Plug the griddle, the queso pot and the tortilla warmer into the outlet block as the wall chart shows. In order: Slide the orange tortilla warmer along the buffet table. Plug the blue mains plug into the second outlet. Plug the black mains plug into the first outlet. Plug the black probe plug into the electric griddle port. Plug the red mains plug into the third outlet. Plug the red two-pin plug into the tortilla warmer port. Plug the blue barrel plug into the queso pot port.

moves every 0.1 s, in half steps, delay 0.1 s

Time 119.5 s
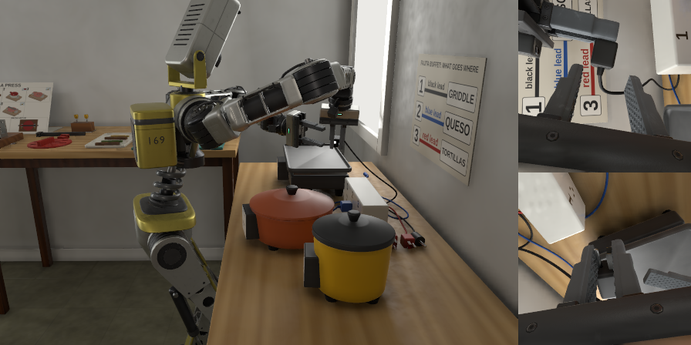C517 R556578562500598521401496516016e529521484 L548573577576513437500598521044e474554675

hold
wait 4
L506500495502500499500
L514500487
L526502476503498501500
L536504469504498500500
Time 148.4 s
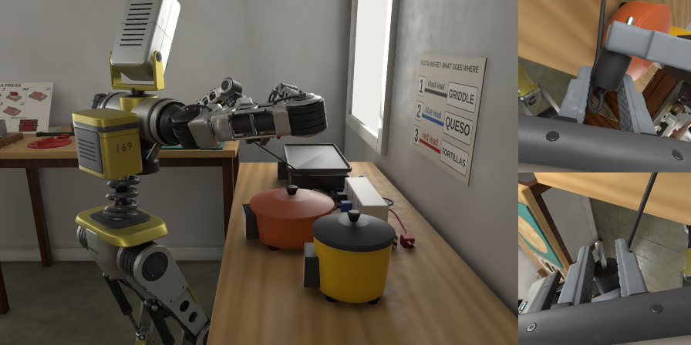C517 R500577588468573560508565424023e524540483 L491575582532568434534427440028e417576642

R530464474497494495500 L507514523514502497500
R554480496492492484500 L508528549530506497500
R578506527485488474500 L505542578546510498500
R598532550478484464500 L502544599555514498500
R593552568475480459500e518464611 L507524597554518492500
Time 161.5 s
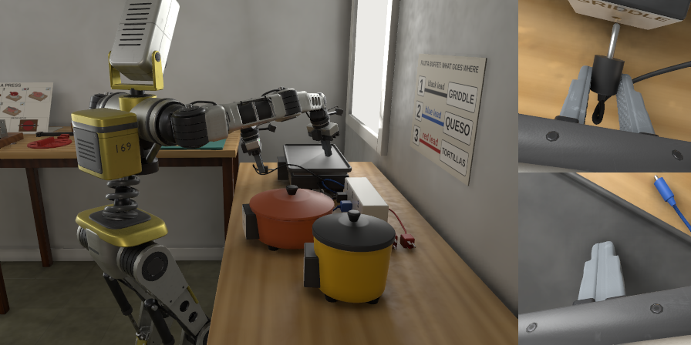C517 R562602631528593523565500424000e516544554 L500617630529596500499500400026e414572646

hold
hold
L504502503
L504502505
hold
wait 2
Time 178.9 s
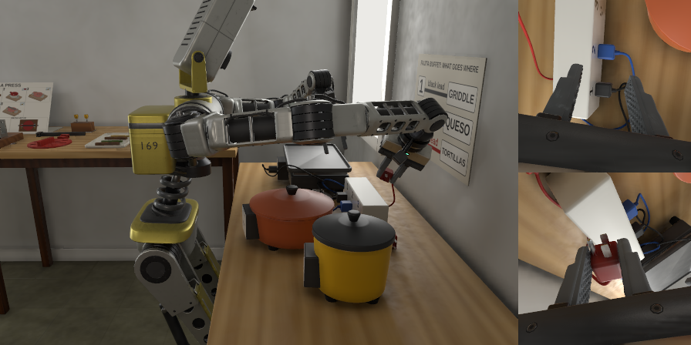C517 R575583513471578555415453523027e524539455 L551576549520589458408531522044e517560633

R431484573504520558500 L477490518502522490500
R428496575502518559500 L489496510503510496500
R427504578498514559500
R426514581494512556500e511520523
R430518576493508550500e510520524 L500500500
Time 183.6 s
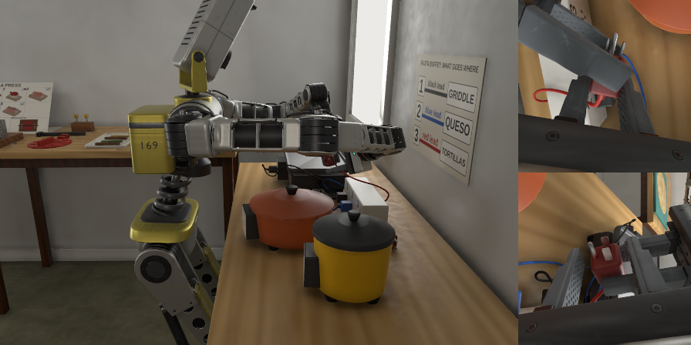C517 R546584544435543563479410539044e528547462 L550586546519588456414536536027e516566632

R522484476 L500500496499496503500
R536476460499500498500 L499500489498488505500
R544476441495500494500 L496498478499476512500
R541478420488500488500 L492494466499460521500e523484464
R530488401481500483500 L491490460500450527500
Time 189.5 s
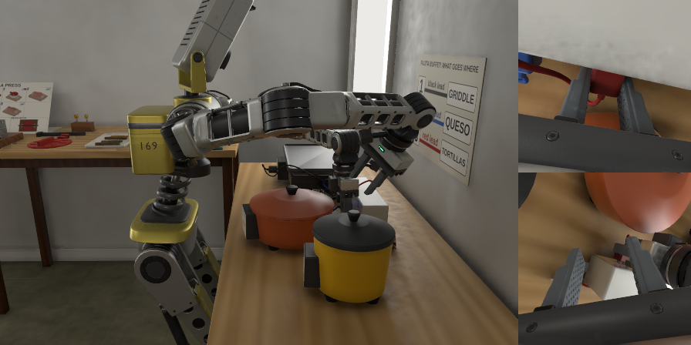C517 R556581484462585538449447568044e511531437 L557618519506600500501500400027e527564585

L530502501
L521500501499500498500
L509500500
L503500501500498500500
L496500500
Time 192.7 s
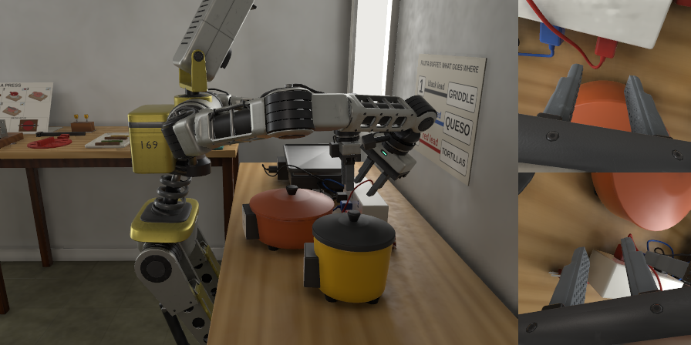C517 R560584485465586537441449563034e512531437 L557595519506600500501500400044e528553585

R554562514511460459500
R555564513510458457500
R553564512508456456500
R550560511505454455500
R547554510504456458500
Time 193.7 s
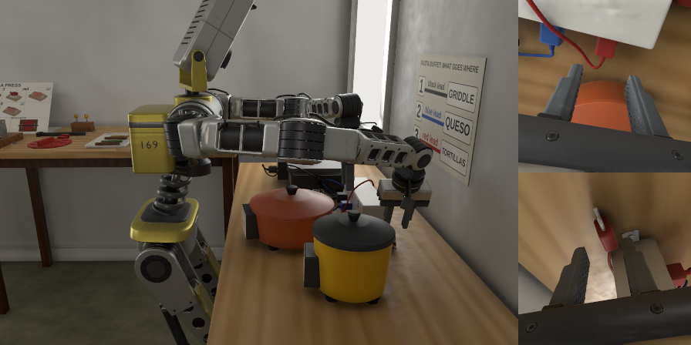C517 R582611491500594534400500501034e518545441 L557595519506600500501500400044e528553585

hold
hold
hold
R498506501501496493500
R498514501500492487500
R496526502499492485500
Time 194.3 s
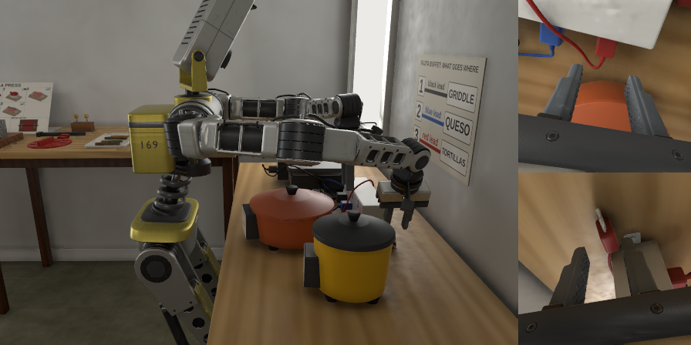C517 R582612491503594535400504499034e517545440 L557595519506600500501500400044e528553585

R496536506499492485500
R501540511499494489500
R503538512500498496500
R503528510
R501518506
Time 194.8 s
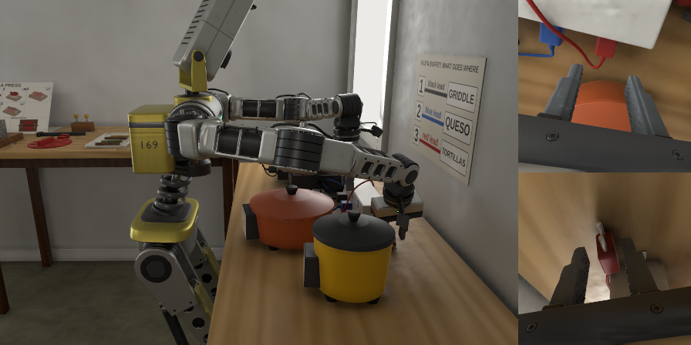C517 R582622493510593535401513494034e517550439 L557595519506600500501500400044e528553585

hold
hold
hold
R500500500500500500466
hold
hold
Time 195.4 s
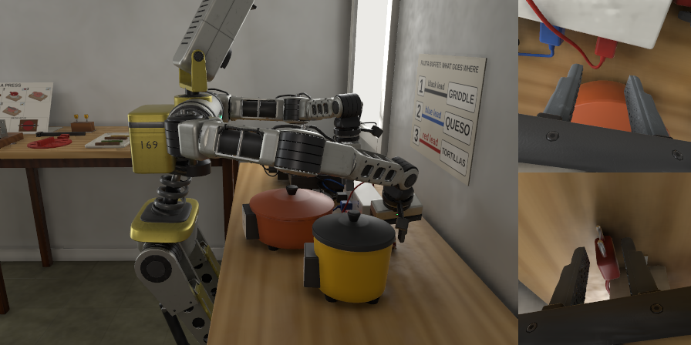C517 R582623493510593535401513494018e517550439 L557595519506600500501500400044e528553585

hold
R500496500 L500492500
R500490500 L500476500
R500478500 L500454500
R500462500 L500430500
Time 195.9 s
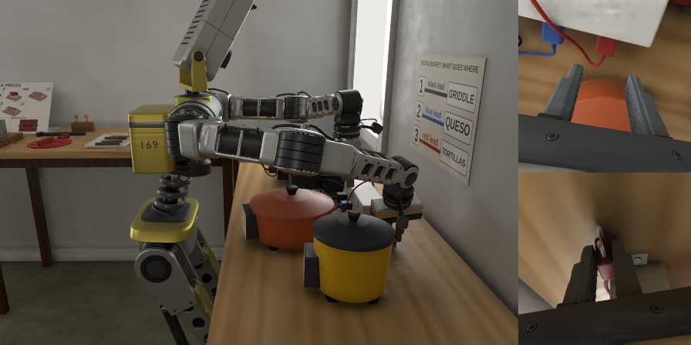C517 R582621493510593535401513494017e517550439 L557591519506600500501500400044e528551585

R500442500e497468499 L500426500e496444495
R500422500 L498444501e495448498
R500406500 L498468501e496470497
R501394502501500502500 L499486498
R500394500
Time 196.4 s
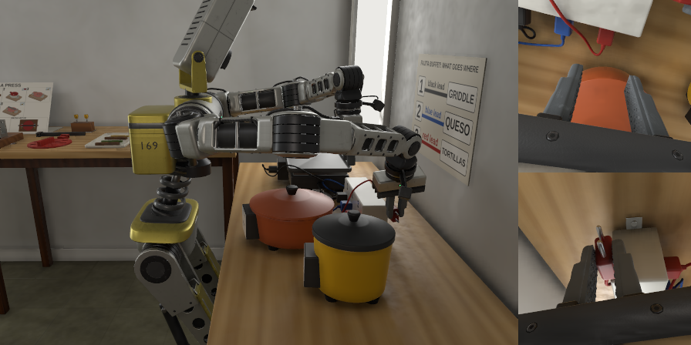C517 R582599493510593535401513494017e515539438 L557577519506600500501500400044e527540584

R500398500
R500416500
R501444502
R501470502
R502488499
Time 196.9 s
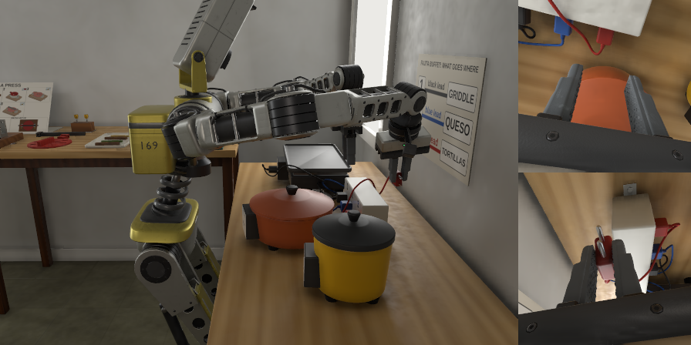C517 R582580493509593535401512494017e514532439 L557577519506600500501500400044e527540584

hold
hold
hold
B496500500
B487500499
L498500501 B474500498
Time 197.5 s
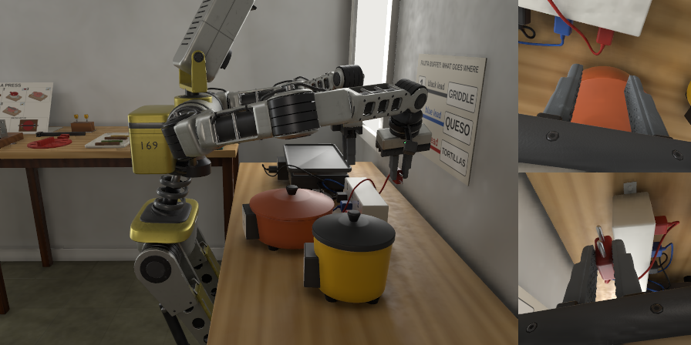C517 R581580493509593535401512494017e512532439 L556577519506600500501500400044e525540583

B460500498
L496498500500500500500 B449500498
B442500497
B439500496
B438500496
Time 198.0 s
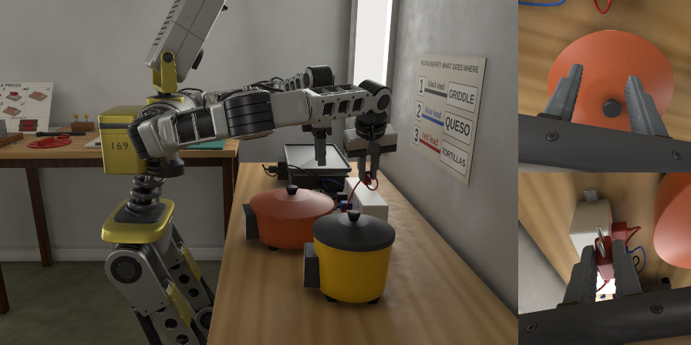C517 R556580491510593535401512495017e483532438 L531577518506600500500500400044e498540582

B440500496
B445501497
B454501497
B466500498
B479500499
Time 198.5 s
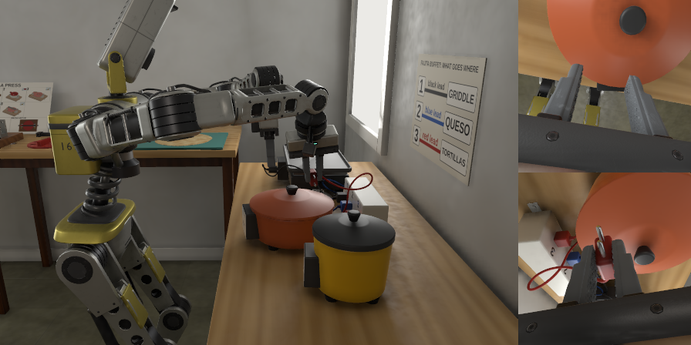C517 R526579490511593535401513496017e455532437 L501577516506600500499500400044e471540581

hold
hold
hold
hold
hold
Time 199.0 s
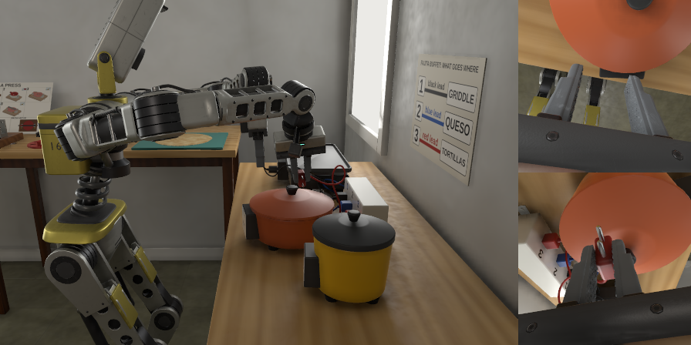C517 R523580489510593535401512496017e453532437 L498577516506600500499500400044e470540581

hold
hold
hold
hold
hold
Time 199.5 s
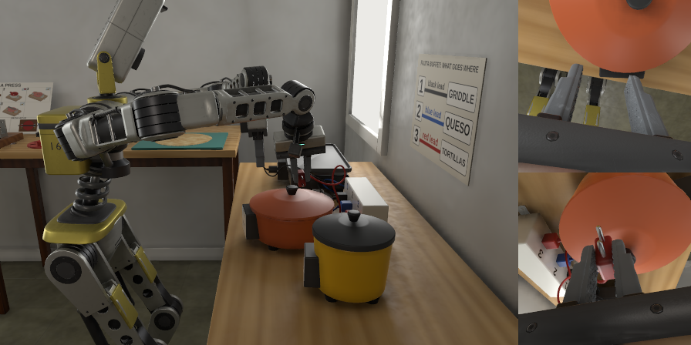C517 R523580490510593535401512496017e453532437 L498577516506600500499500400044e470540581

hold
L503498501493502503507
L505498502483504506500
L508496503469506510500
R499500503500498500500 L507494501458508514500
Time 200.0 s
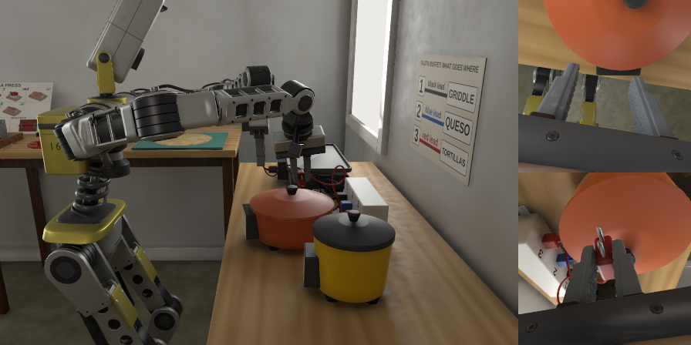C517 R523580489510593535401512496017e453532437 L499577516501599487496487401051e471543586

R494500505500492500500 L507492501448508516500
R488500512503482501500 L506490499444510518500
R477500522507466501500 L506488499444510518500
R467500529512452501500 L508488498443510516500
R460498533513444500500 L507488501443510516500
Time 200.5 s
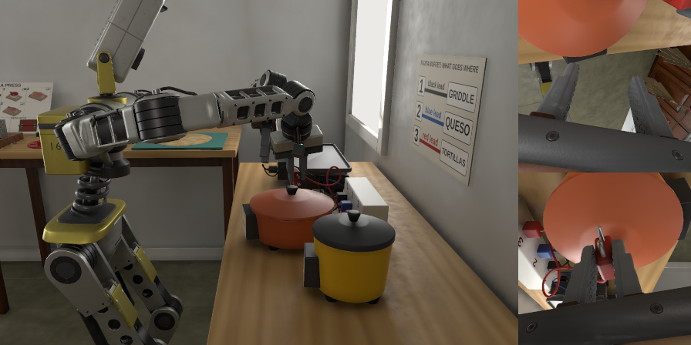C517 R518580494501591540404513473017e454534437 L501574516484580442494440420051e470559601

R458496534517442498500 L508486503443508516500
R458494534519440498500 L511484504445508516500
R459492531522442496500 L509484505449506514500e485552514
R462488527524444495500 L507488505462504509500
R465488524522450494500 L506492504476502505500
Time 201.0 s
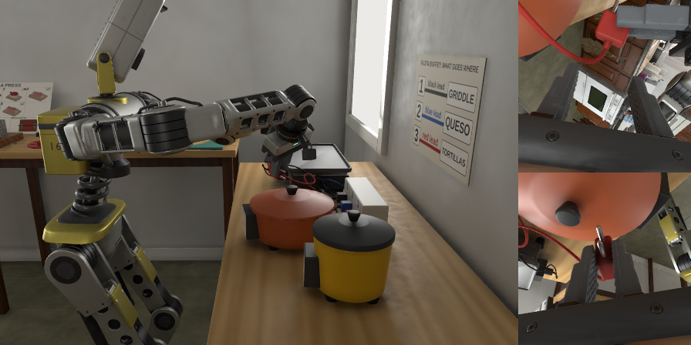C517 R507578502479583551432525431017e456540439 L503570517472542414499410456051e467574606

R473490518518464496500e504504505 L503496501
R483494511513476498500 L500500500
R493496503
hold
R500500500500500500500
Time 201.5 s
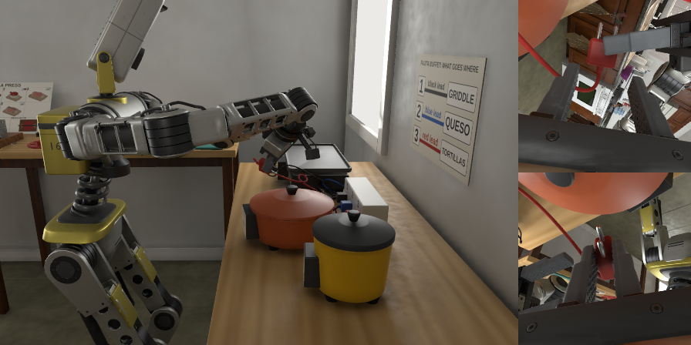C517 R503576505470579554447533422017e457540440 L504570518471538412500408460051e466575606

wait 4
R502500499 L501500497
hold
hold
hold
L497502495
L493508486501500502500
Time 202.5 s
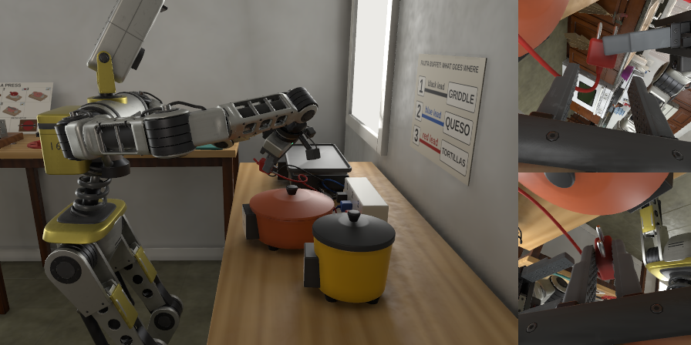C517 R503576505471579554447533422017e457540440 L504570517471538412500408460051e466575606

L486514471502500504500
L482518462502500504500
L483518461502500504500
L487516464
L492512475
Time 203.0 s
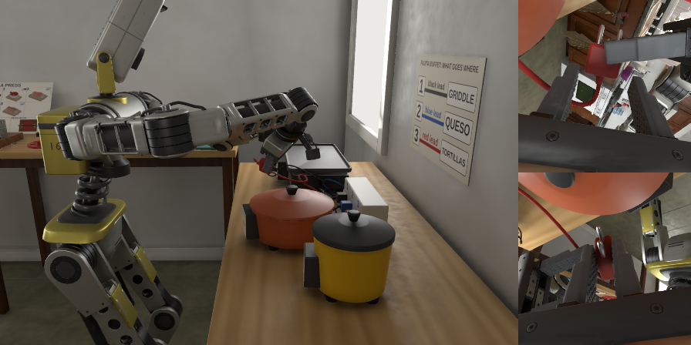C517 R503576505471579554447533422017e457540440 L500573509470538413502409459051e466578601

L495508485
L497504495
hold
hold
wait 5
L500500500500500500460
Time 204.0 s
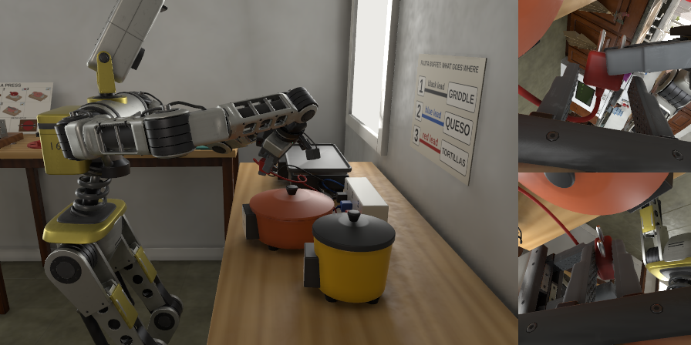C517 R503576505471579554447533422017e457540440 L499575506470538413502409459051e466578600

L500500500500500500460
L500496500498500501465
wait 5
L499496498
R500502500
hold
hold
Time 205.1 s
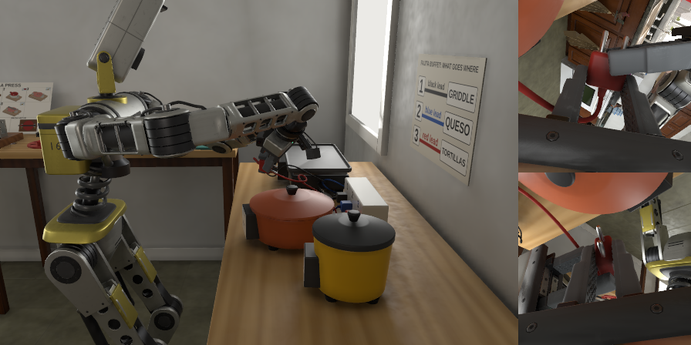C517 R503576505470579554447533422017e457540440 L499575506470539413503409459035e466578600

R501504502499500498517
hold
hold
R500500500
R499498498
R503490492
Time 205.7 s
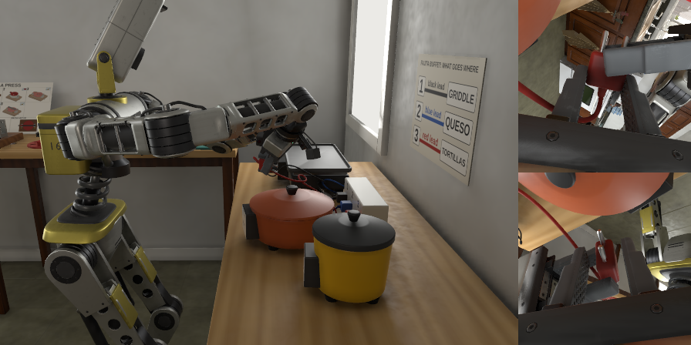C517 R503576505471579554447533422034e457540440 L499574506469538413503409460035e466578600

R507480488 L498502501502498499500
R515468480498500501500 L488502497507496497500
R520464477493502499500 L475504494517494494500
R524484490480504496500 L453502490535490490500
R527514509465506492500 L436500487548486485500
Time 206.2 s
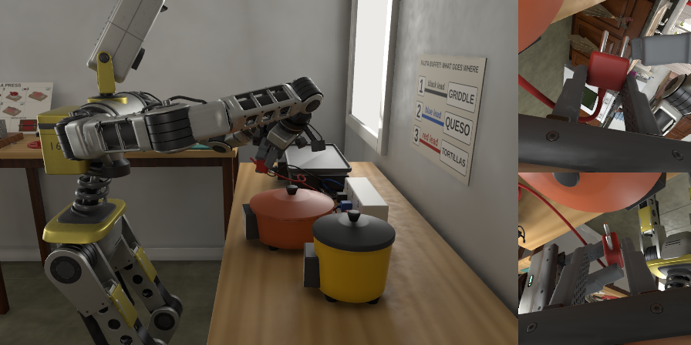C517 R506570501471580552446532422034e458538441 L496575505473544414502411454035e466578601

R528538526453510485500 L429498488556482482500
R530548534447510479500 L433496490557480481500
R531546532450510475500 L438496492557480479500
R531538527456508473500 L444500494557478479500
R522524518467506478500 L449508496557478479500e501404424
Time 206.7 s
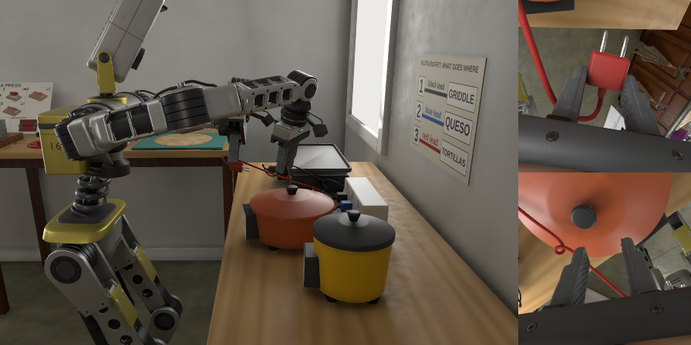C517 R515580507490599513442505419034e464530457 L478575502498586448500448414035e471553594

R514514511480502485500 L455516500556478477500
R507506505491500491500 L470532501554478478500
L480546501548480479500
L490546503535486485500
L497538504522490491500
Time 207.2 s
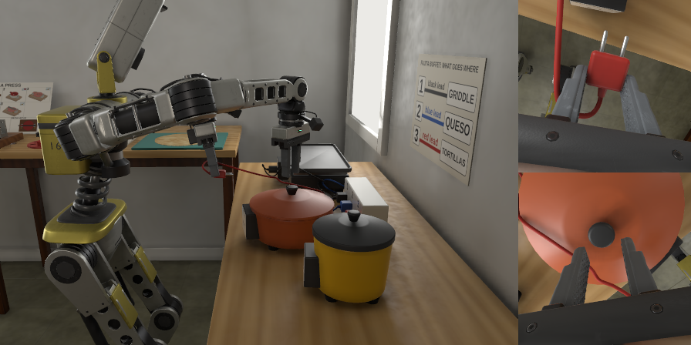C517 R518583510500600500441500419034e465529461 L469583502522597496512493401035e468539574

R500500500 L501520502
L499506498502498499500
L499500498500500500500
hold
R500502500500500500518 L500502500
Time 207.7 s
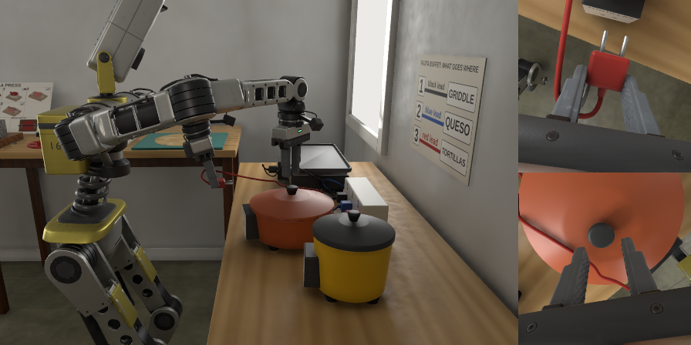C517 R518583510500600500441500419034e465529461 L469587502525597503515500401035e467539571

R500510500 L501510502
R501524502 L504520503
R501542502498502501500e504512503 L507538501
R501554502e504514503 L512556501
R501550502e504518500 L513566505
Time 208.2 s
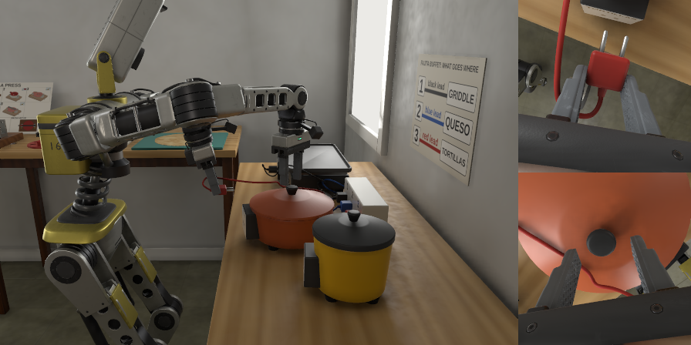C517 R518591510500600499440499420052e465531461 L471595502525597503515500401035e468544572

R500538500 L513568505
R500530500 L513568505
R500522500 L512566503
R500518500 L511554504
R500520500 L510542502
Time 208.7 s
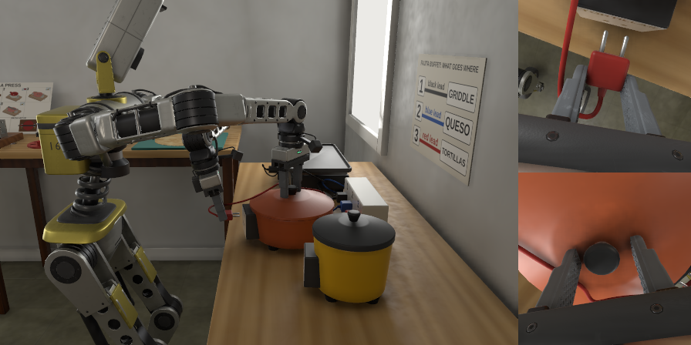C517 R518596510501600500440500420052e466534461 L474612504525597504515500401035e468553573

L509526500
R500522500 L504514500
L503506501e500496500
R500522500499500503500 L503502501
hold
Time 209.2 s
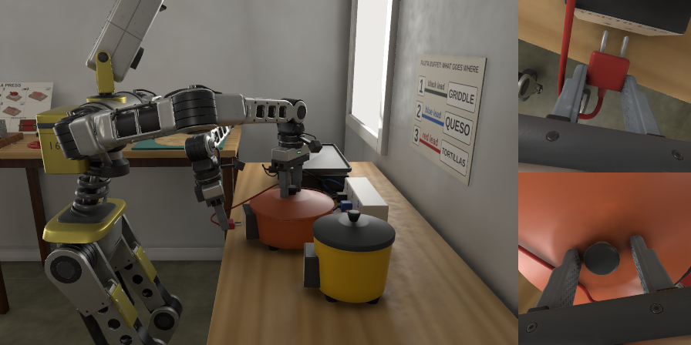C517 R518596510501600500440501420052e466534461 L474616504525597503515499401035e468554573

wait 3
L504502500
hold
L504502500
hold
hold
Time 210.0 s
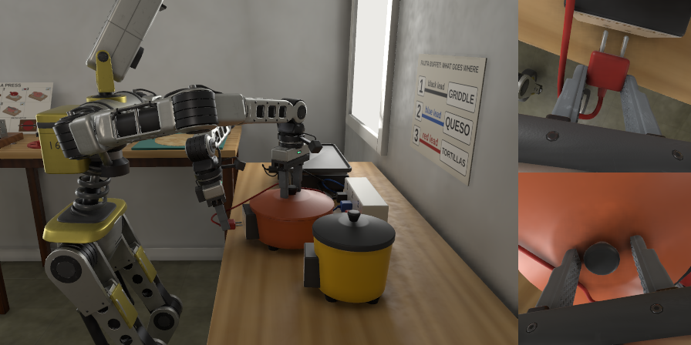C517 R518596510501600500440500420052e466534461 L475616504525597503515499401035e468554573

hold
R500522500499500503460 L509502500
R500522500499500503460 L516502501
R500522500499500503460 L520500504
R498524496499500503490 L521500503
R498522496499500503490 L521502503502500499500
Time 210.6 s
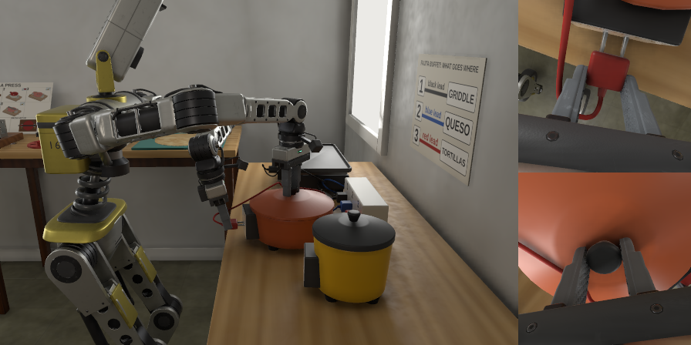C517 R518596511501600500440501420032e466534461 L477616504525597503515500401035e469554574

R498522496499500503490
hold
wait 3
L519504502
L526504503500500496500
R496524495 L530504503499500494500
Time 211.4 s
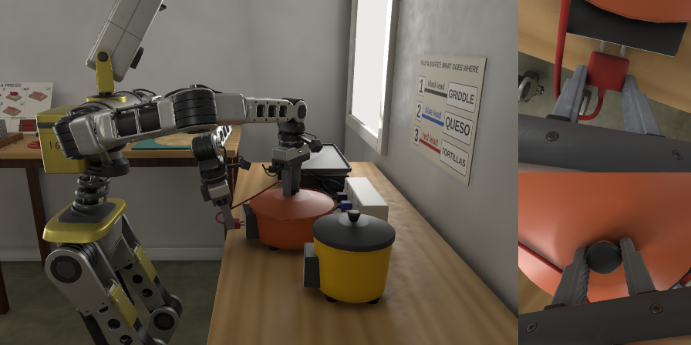C517 R518596511501600500440501420032e466534461 L479616504525597504515500401035e469554574

L528504502501498493500
R494526496 L530504503
hold
R496524495 L519502502499500498500
L510502502498500501500
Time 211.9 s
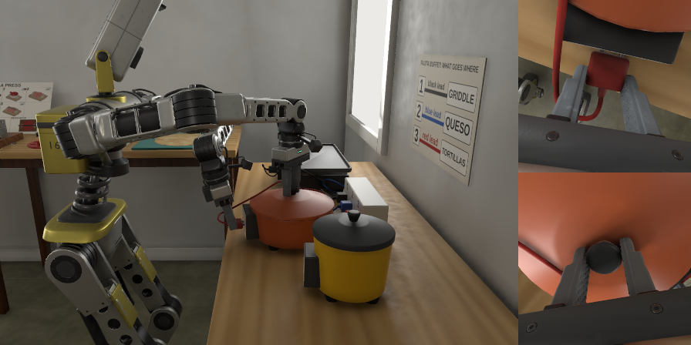C517 R518596511501600500440501420032e466534461 L480616504525597505516501401035e468554573

R498522496 L507502501
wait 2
R498524496 L512502501
R496524495 L516504501500500496500
L521504503499500494500
R494526496 L526504503501500493500
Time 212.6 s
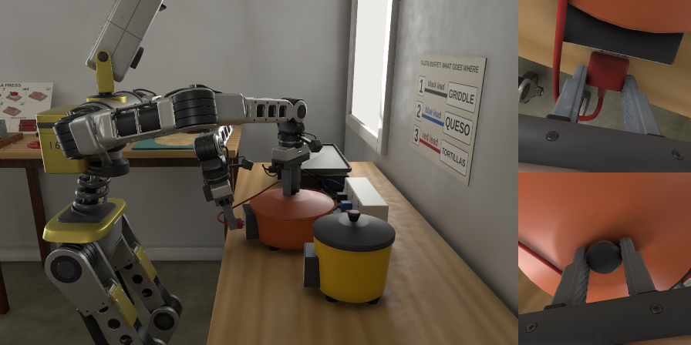C517 R518596511501600500440501420032e466534461 L480616504525597504515500401035e469555574

L526504503502500490500
L528504502500498487500
L528504502498496492500
L530502501499492498500
R493526495 L530502503498496501500
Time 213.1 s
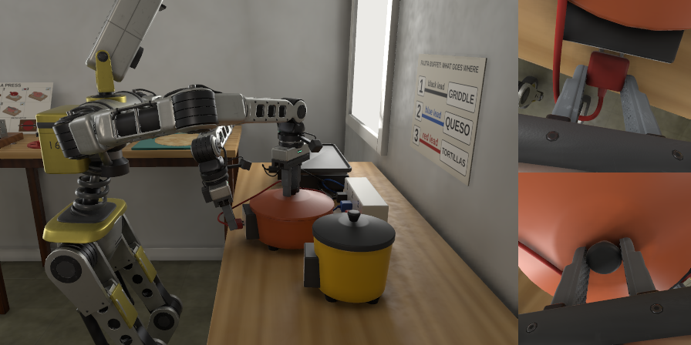C517 R518596511501600500440501420032e466534461 L480616504527596505516501401035e468555573

L529502506498504501500
L529504506500508496500
R491528495 L527506505499506489500
L529506504500500487500
L528504502500496487500e500492496
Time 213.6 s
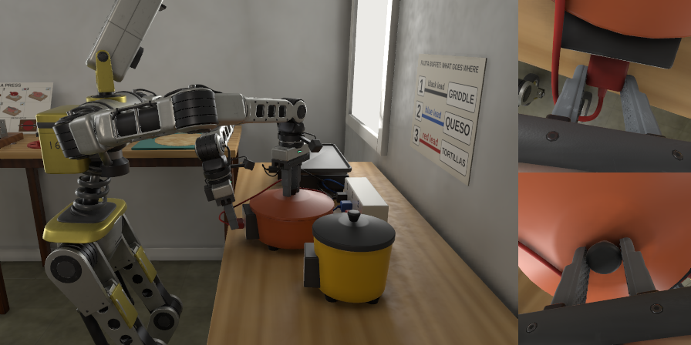C517 R518596511501600500440501420032e466534461 L481616505526597504513500401035e469555574

L528504502500496491500e501490502
L528502502499498498500
R493526495 L521502503500498500500
R496526495 L514502502500498500500
R496524495 L507502501
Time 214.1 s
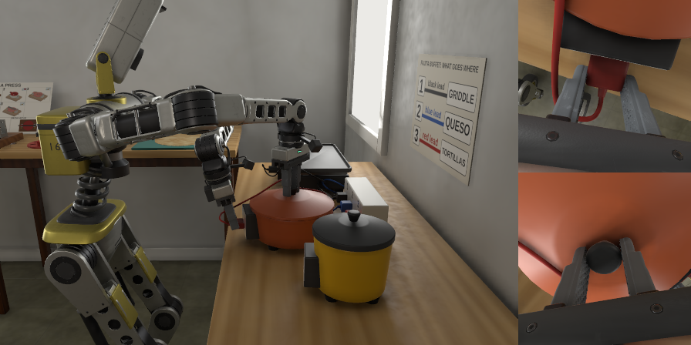C517 R518596511501600500440501420032e466534461 L481616505525597504515500401035e469554574

R498524496 L500502500498500501500
hold
hold
L499502498501500502517
hold
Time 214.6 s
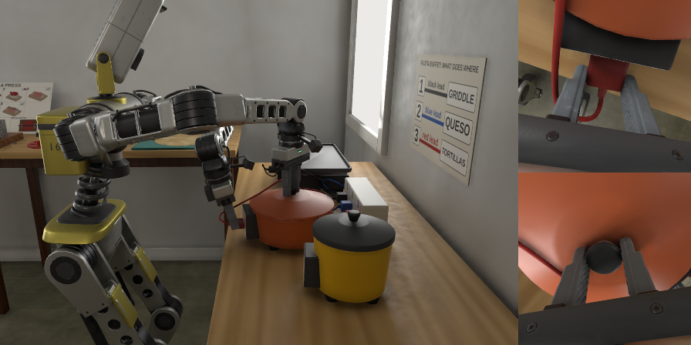C517 R518596511501600500440501420032e466534461 L481616505525597504515500401038e469554574

L500502500
hold
R498522496 L503500501
R498514496 L502492499
R498500496499500503500 L499480498
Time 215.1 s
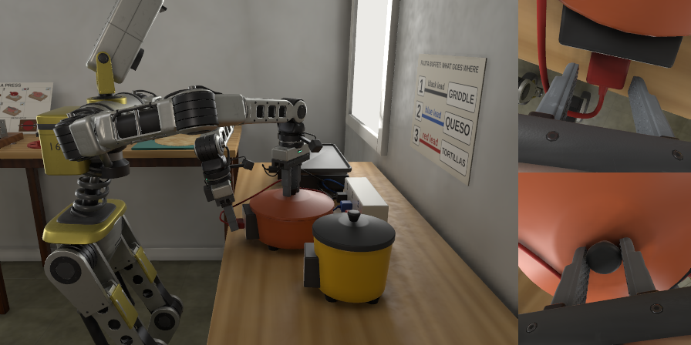C517 R518596511501600500440501420032e466534461 L480616505525597504515500401052e469554574

R498474496 L492452497
R499448498 L485434496499500498500
R499442498 L486450498
L489480501
R498450505
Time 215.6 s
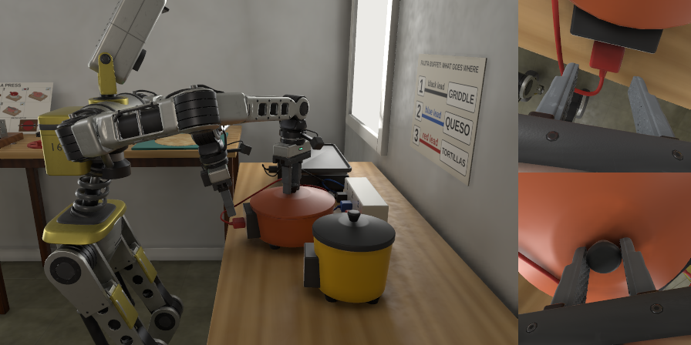C517 R518592510499600499440499420032e466532461 L478604504525597504515500401052e469549574

L498502501
hold
hold
R500478500
L494500501
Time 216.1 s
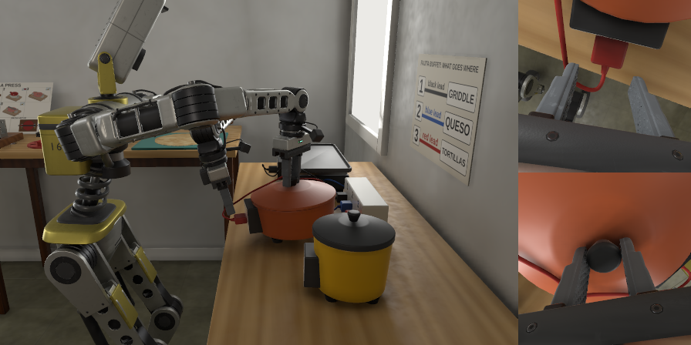C517 R518590510499600500440499420032e465531461 L478605504525597504515500401052e469549574

L492500502
hold
hold
R499470503501500497520 L494492501
R499464503 L486450498
